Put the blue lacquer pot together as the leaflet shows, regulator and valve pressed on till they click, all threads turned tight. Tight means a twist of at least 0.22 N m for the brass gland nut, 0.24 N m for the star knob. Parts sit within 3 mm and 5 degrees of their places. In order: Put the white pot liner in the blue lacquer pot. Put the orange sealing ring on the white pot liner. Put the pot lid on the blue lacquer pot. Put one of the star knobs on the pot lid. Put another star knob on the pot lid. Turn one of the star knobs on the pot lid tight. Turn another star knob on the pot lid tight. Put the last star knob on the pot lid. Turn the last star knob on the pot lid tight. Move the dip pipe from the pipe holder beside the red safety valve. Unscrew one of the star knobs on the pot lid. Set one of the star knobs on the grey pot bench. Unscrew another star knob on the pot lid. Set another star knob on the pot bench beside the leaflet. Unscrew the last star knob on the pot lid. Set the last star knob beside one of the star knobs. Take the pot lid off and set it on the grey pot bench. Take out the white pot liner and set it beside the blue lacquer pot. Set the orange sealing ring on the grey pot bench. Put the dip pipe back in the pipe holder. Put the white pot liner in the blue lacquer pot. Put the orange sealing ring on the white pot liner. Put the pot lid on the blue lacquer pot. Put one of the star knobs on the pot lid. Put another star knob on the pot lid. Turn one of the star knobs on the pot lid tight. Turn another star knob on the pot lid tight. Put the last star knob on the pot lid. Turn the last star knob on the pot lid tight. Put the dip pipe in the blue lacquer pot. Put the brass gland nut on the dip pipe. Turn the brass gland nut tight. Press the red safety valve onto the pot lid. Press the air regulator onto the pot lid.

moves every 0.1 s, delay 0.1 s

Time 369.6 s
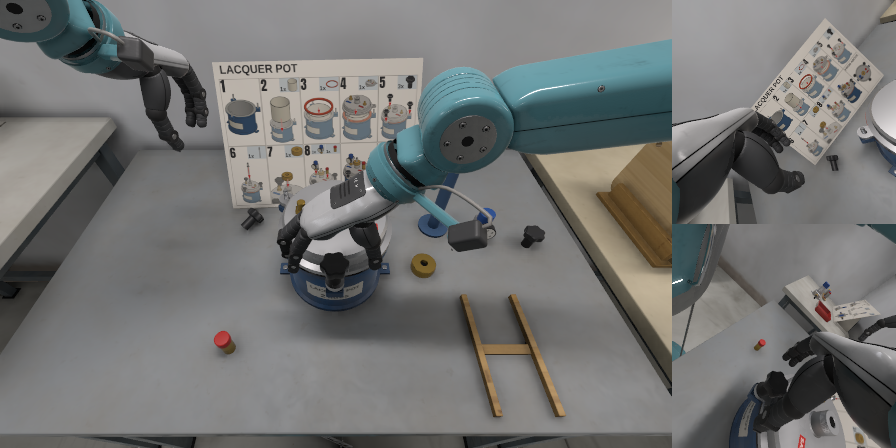C550 R497582304499600500400499500090t515495625i521599626m504599626e591519294 L445560346500600500482500402042t515482624i522425625m504425625e385508274 E500550

hold
R497500500
R494501500500500499500
R492501501
R491501501
R492501500
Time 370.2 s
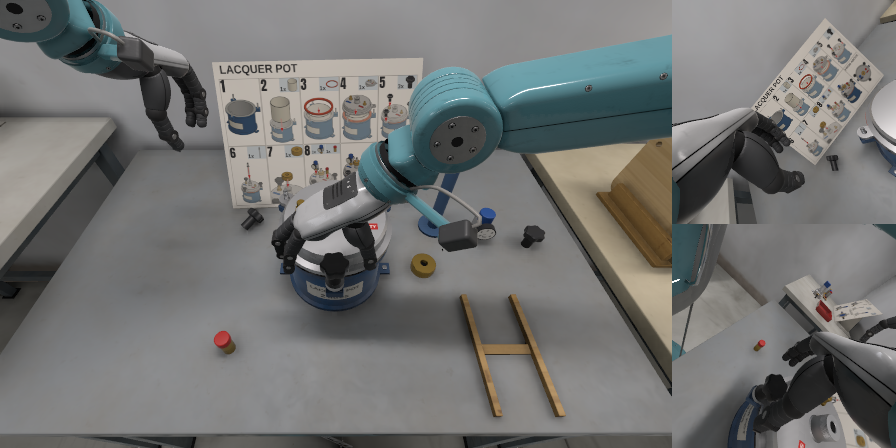C550 R495582304500600500400500500090t515495625i521599626m504599626e588519295 L445560346500600500482500402042t515482624i522425625m504425625e385508274 E500550

R492501500
R492501501
R492501500
R493500500
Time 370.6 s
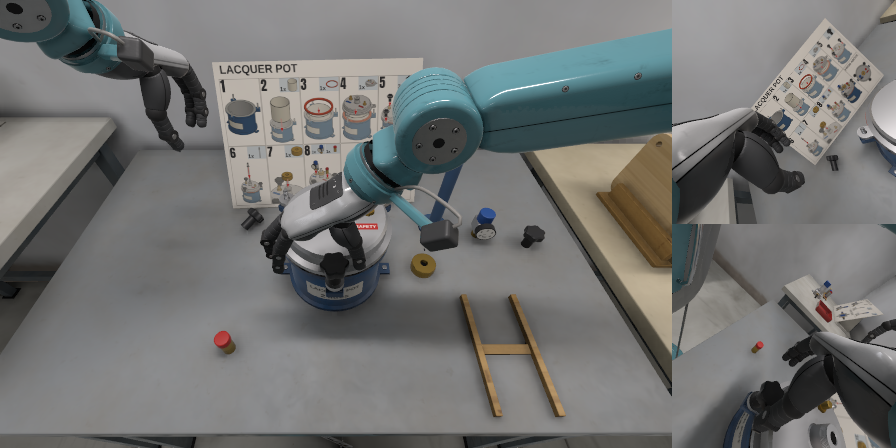C550 R491583304500600500400500500090t515495625i521599626m504599626e584519297 L445560346500600500482500402042t515482624i522425625m504425625e385508274 E500550

R493500501
R491500508
R488499515
R482499512t498506501
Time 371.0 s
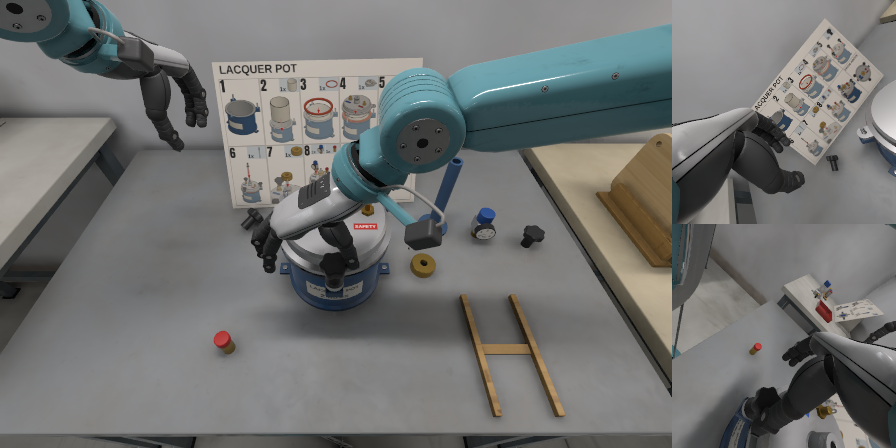C550 R488583307500600500400500500096t516488623i521599626m504599626e581520298 L445560346500600500482500402042t515482624i522425625m504425625e384508274 E500550

R477499503t498508502
R479499491t501510502
R486500482t504510503
R497500478t508508502e499490498
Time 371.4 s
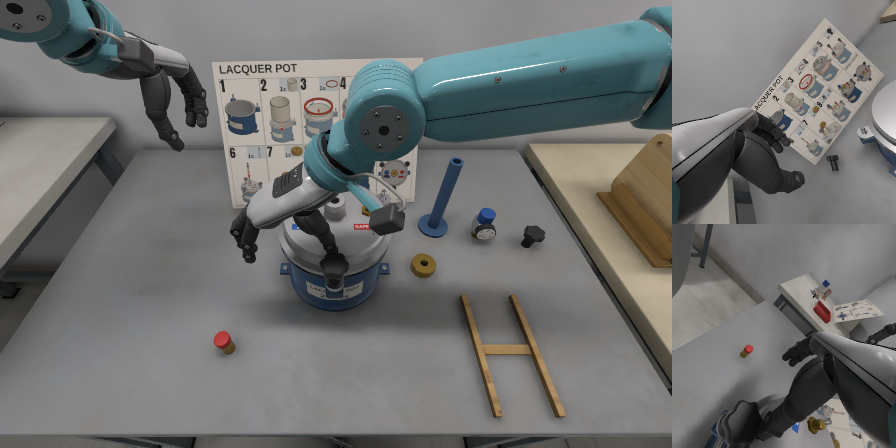C550 R481583307500600501400500499090t507494624i521599626m504599626e574519300 L445560345500600500482500402042t515482624i522425625m504425625e385508274 E500550

R508501477t512504502e507490496
R518501485t513497501e516493494
R523501497t508492499e520499494
R521501509t504488498e519503495
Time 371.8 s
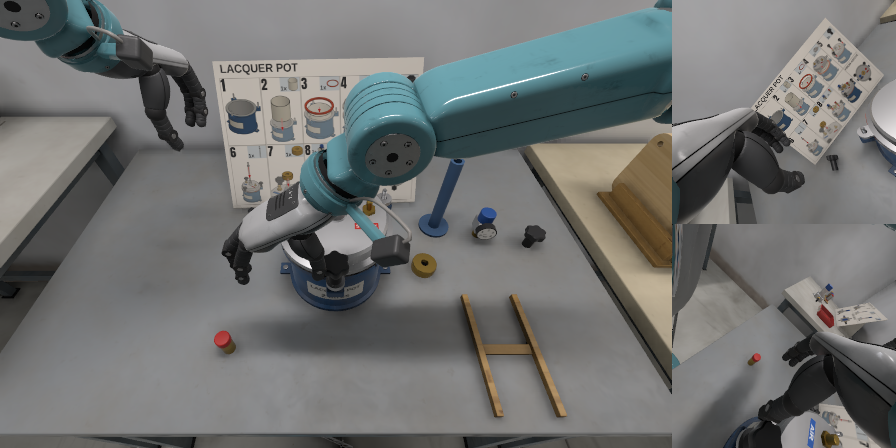C550 R484582300500600500400500500077t520507627i521599626m504599626e579517298 L445560345500600500482500402042t515482624i522425625m504425625e385508274 E500550

R515501517t498486498e515506497
R504500522t494488498
R493500522t489493498
R483499515t487500500
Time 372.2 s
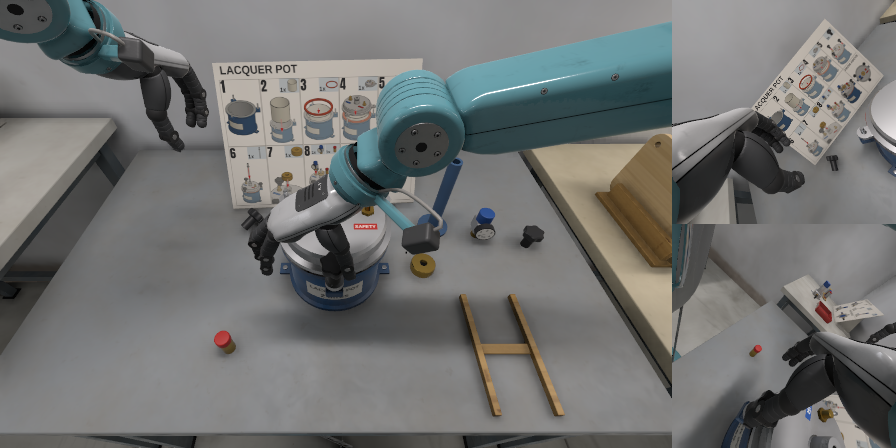C550 R488583306500600500400500501096t526487623i521599626m504599626e581520299 L445560346500600500482500402042t515482624i522425625m504425625e384508274 E500550

R478499505t490507502
R479499492t493512503
R485500483t499514504
R496500478t506514504e497489498
